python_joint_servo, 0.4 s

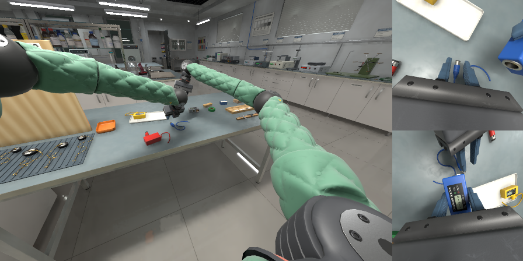R joints 95 51 -79 74 110 -100 47, 891 -415 139, -9 36 -93, 34 89 31, 45. L joints 116 -9 -117 79 -102 64 95, 853 -326 68, 66 0 -75, 0 -100 0, 29. Torso joints 456. Camera 139 -57 418, 72 -46 -52, -54 -84 0
right.servo_j([1.650, 0.888, -1.385, 1.292, 1.918, -1.738, 0.819])
right.gripper.move(0.045)
left.servo_j([2.029, -0.157, -2.045, 1.381, -1.779, 1.110, 1.656])
left.gripper.move(0.029)
torso.move(0.456)

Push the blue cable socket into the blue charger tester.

right.servo_j([1.640, 0.932, -1.358, 1.294, 2.129, -1.657, 1.345])
right.gripper.move(0.035)
left.servo_j([2.029, -0.169, -2.046, 1.384, -1.777, 1.122, 1.676])
torso.move(0.455)
